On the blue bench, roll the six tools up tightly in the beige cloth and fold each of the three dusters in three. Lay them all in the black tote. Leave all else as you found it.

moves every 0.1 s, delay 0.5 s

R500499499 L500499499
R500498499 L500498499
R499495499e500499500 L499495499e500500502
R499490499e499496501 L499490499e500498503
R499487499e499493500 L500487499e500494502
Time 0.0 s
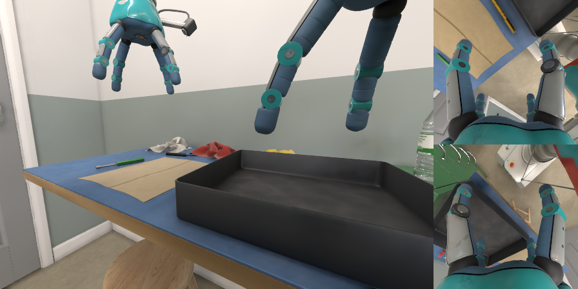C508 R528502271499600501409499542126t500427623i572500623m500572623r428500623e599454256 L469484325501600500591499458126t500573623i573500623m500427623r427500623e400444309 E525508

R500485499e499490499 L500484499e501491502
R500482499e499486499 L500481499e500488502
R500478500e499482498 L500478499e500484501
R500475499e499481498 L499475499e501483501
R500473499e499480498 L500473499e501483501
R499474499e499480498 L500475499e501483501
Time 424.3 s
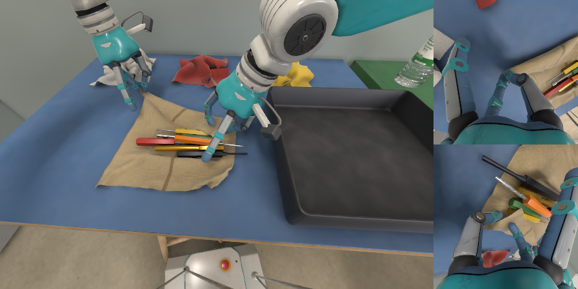C551 R504564314461591512413460528020t500484623i597500608m500516623r406500611e591488304 L453557341520598500598480504000t500505625i575500622m500497627r424500622e406486282 E491552

R500495500t500505500m500494500
R499496499t500505500m500493502
R499496499t500506500m500492501
R499496499t500507499m500491499
R500496500t500507496i499500501m500487495r498500498
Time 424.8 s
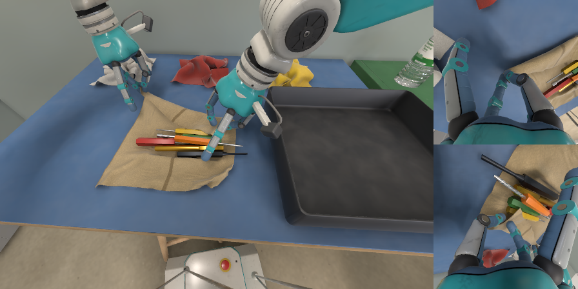C551 R503563314461591512413460528004t500492623i597500608m500509624r406500611e591487304 L453557341520598500598480504000t500505625i575500622m500497627r424500622e406486282 E491552

Rt500513492i495500504m500478489r500500499
R500498499t500518488m500470482r502500502
Rt500519488i495500504m500470482r504500503
Ri495500504r504500503
Ri495500504r504500503
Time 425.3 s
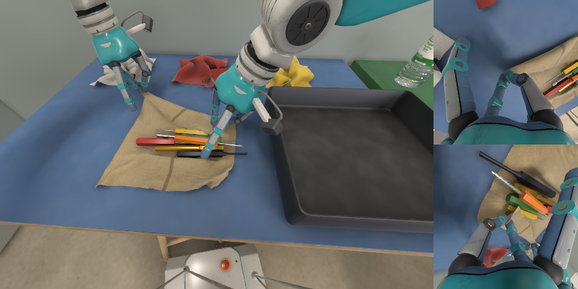C551 R500562317461591512412460527000t500495626i597500608m500507628r406500611e588487308 L450558343520598500598480505000t500505625i575500622m500497627r424500622e404487283 E491552

Ri495500504r505500503
Ri494500504
Ri494500504r503500502
Ri494500503r504500502
Ri494500503r504500502
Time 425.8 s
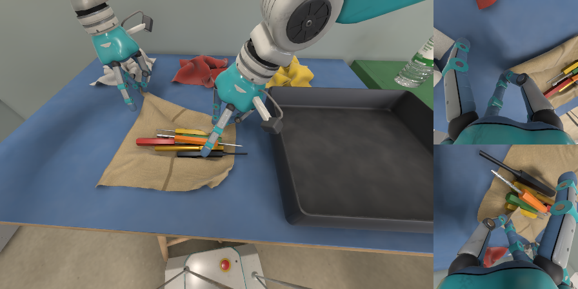C551 R500561317461591512412460527000t500494625i590500613m500504627r412500615e588487308 L450558343520598500598480505000t500505625i575500622m500497627r424500622e404487283 E491552

R501498500i495500503
R500496500i494500503r504500502
R501495501r504500502
R501494502i497500501
R501494502
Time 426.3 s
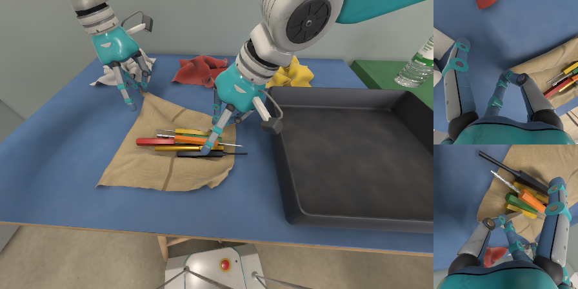C551 R500561317461591512412460527000t500494625i581500619m500503627r419500619e588487308 L450558343520598500598480505000t500505625i575500622m500497627r424500622e404487283 E491552

R500494502r502500501
R500495501
R501496500
R501497500
hold
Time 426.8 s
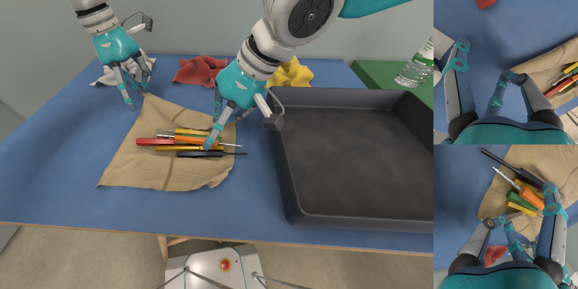C551 R503559315461591512413460528000t500494625i575500622m500503627r423500621e591485305 L453557341520598500598480504000t500505625i575500622m500497627r424500622e406486282 E491552

hold
hold
R500498499
hold
hold
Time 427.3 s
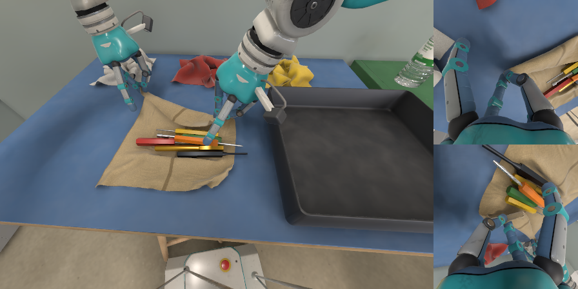C551 R504557316461591512413460528000t500494625i575500622m500503627r424500622e592484305 L453557341520598500598480504000t500505625i575500622m500497627r424500622e406486282 E491552

hold
hold
hold
hold
hold
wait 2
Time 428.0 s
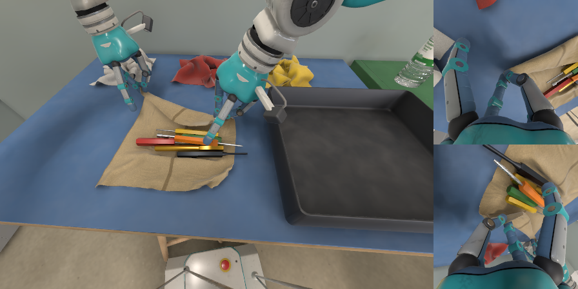C551 R501558319461591512413460527000t500494625i575500622m500503627r424500622e589485309 L450558343520598500598480505000t500505625i575500622m500497627r424500622e404487283 E491552

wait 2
R501498501499504500500 L500500501
R503496504498507499500 L500502502500499501500
R504494506496511498500 L501502502500496501500
R505493508495514497500e496493503 L500501501499493501500
R505493509495515497500e496493503 L499500500499492501500
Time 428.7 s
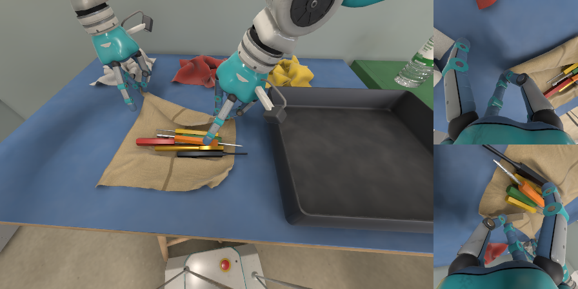C551 R501558319461591512412460527000t500494625i575500622m500503627r424500622e589485309 L450558343520598500598480505000t500505625i575500622m500497627r424500622e404487283 E491552

R505494509495514497500e496496502 L500500500499491502500
R505495508494514497500e497499501 L501501500499491502500
R504496508495515497500 L501501500498492501500
R503498508496516497500 L500501500498492501500
R503498508497516496500 L500500501499491502500
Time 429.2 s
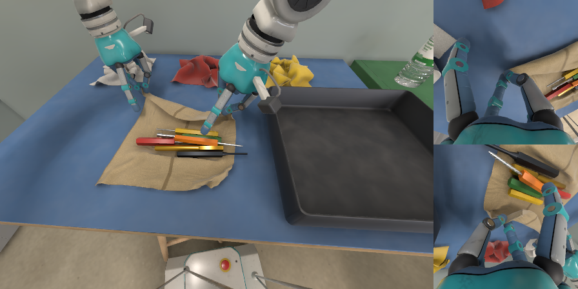C551 R503556323468594512420467550000t500494625i575500622m500503627r424500622e588482309 L450559344518598501597482516000t500505625i575500622m500497627r424500622e405487284 E491552

R504499508497515496500 L500501501499491502500
R503500507497515497500 L500501500499492502500
R503501507497515497500 L500501500499492502500
R503501506497515496500 L501501500499491501500
R502502507497515496500 L501501500499491501500
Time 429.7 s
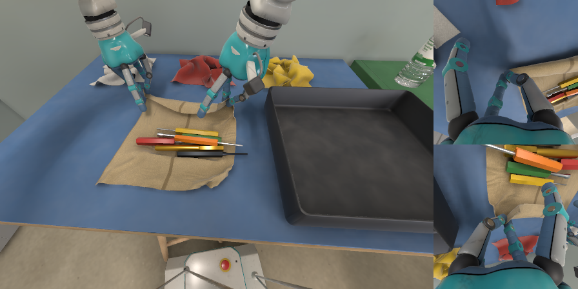C551 R505555328477597512435475572000t500494625i575500622m500503627r424500622e586482310 L450561345515599500594485531000t500505625i575500622m500497627r424500622e408488284 E491552

R502503507497514497500 L500501500499492502500
R502507508498509498500 L500501501499492502500
R503510510 L500501500500493502500
R502509508 L500500500500495501500
R501506505 L500499500500496501500
